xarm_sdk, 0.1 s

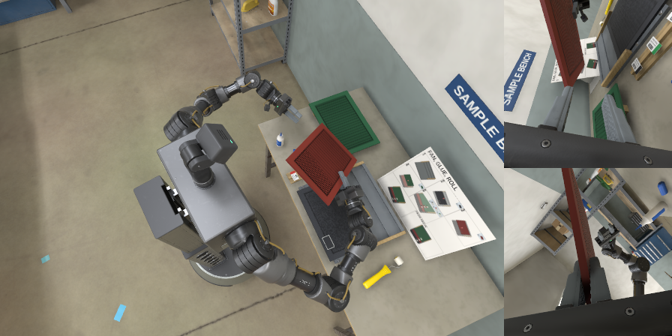R 558 -153 998, 25 97 0, -52 14 -84, 8. L 577 187 969, 27 -94 -19, -12 16 -98, 40. Base. Camera 37 -358 2161, 17 34 -92, 86 -51 -3
right.set_servo_cartesian([557.7, -153.1, 998.2, -90.0, 32.7, -14.5])
right.set_gripper_position(60)
left.set_servo_cartesian([577.0, 187.4, 969.1, -100.7, -3.8, -163.1])
left.set_gripper_position(307)
base.move(0.0, 0.0, 0.0)

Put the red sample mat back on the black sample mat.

right.set_servo_cartesian([530.2, -167.7, 1006.8, -87.6, 54.2, -18.9])
right.set_gripper_position(3)
left.set_servo_cartesian([626.3, 227.9, 953.4, -108.1, -5.7, -147.5])
